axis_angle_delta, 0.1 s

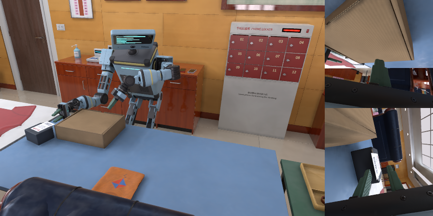R 775 -270 851, 100 7 -6, 6 0 100, 36. L 679 89 941, 53 -43 -73, 64 77 1, 0. Base. Camera 1830 817 1536, -87 -28 -41, -32 95 1

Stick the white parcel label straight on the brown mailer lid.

right position: 0.7 0.1 -0.5; rotation: 0.14 0.28 0.95 0.8; gripper: 3.3
left position: 0.0 0.0 0.0
